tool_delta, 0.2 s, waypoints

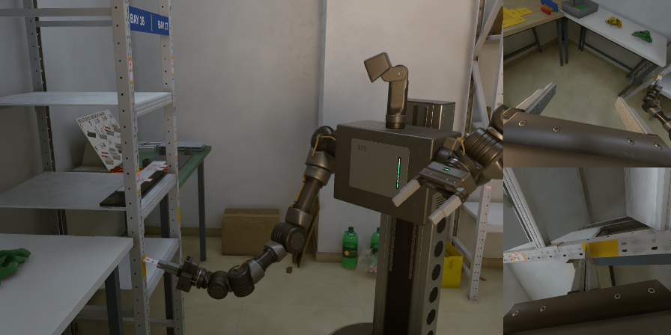R -306 691 1382, -94 -32 8, -32 95 2, 0. L 356 327 918, -77 58 -28, -34 0 94, 110. Base. Camera 1380, 0 25 97, 100 0 0

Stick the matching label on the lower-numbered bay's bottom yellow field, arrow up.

R501517513486500500499 L500501499 B500500500
